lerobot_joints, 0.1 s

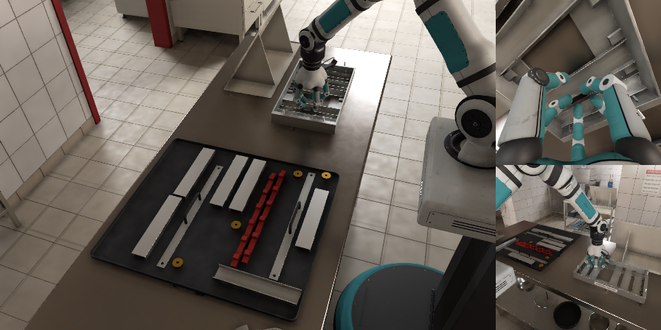R joints 32 41 97 -4 40 -120, 536 -311 44, 0 -5 -100, -1 100 -5, 47, tips 0 -37 147, 17 -6 141, 17 23 145, -17 23 145, -17 -6 141. Torso joints 742. Base. Camera 279 906 933, 27 -67 -69, -94 -34 -4
{"j1.pos": 32.0, "j2.pos": 40.9, "j3.pos": 97.1, "j4.pos": -4.0, "j5.pos": 40.4, "j6.pos": -119.7, "grip.pos": 30, "thumb_x.pos": 0.0, "thumb_y.pos": -36.7, "thumb_z.pos": 147.0, "index_x.pos": 16.9, "index_y.pos": -5.8, "index_z.pos": 140.8, "middle_x.pos": 16.9, "middle_y.pos": 22.9, "middle_z.pos": 145.0, "ring_x.pos": -17.2, "ring_y.pos": 23.2, "ring_z.pos": 145.0, "little_x.pos": -17.2, "little_y.pos": -5.8, "little_z.pos": 140.8, "t1.pos": 741.7, "forward.pos": 0.0, "left.pos": 0.0, "turn_left.pos": 0.0}

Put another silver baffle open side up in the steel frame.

{"j1.pos": 31.8, "j2.pos": 37.6, "j3.pos": 97.4, "j4.pos": -3.8, "j5.pos": 43.3, "j6.pos": -119.8, "grip.pos": 31, "thumb_x.pos": 0.0, "thumb_y.pos": -34.6, "thumb_z.pos": 146.9, "index_x.pos": 28.9, "index_y.pos": -8.8, "index_z.pos": 145.8, "middle_x.pos": 18.8, "middle_y.pos": 25.9, "middle_z.pos": 146.0, "ring_x.pos": -19.2, "ring_y.pos": 26.2, "ring_z.pos": 146.0, "little_x.pos": -28.2, "little_y.pos": -8.8, "little_z.pos": 145.8, "t1.pos": 741.8, "forward.pos": -0.1, "left.pos": -0.2, "turn_left.pos": 0.0}
